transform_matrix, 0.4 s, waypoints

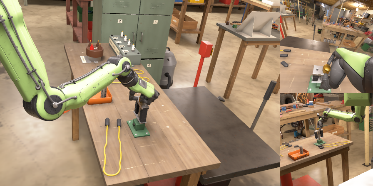R 547 -311 141, 24 21 -95, 66 -75 0, 20, tips 16 22 107, 17 72 108, 6 43 72, -10 41 64. Base. Camera -194 -836 705, 70 51 -50, 64 -76 12
matrix: 0.714 0.656 0.244 0.547 0.621 -0.755 0.211 -0.311 0.323 0.001 -0.946 0.141; gripper: 0.020; thumb: 0.016 0.022 0.107; index: 0.017 0.072 0.108; middle: 0.006 0.043 0.072; ring: -0.010 0.041 0.064
base: 0.000 0.000 0.000

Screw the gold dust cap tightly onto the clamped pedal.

matrix: 0.439 0.899 0.003 0.547 0.898 -0.439 -0.018 -0.313 -0.015 0.010 -1.000 0.141; gripper: 0.013; thumb: 0.017 0.025 0.106; index: 0.016 0.069 0.107; middle: 0.006 0.043 0.075; ring: -0.010 0.040 0.066
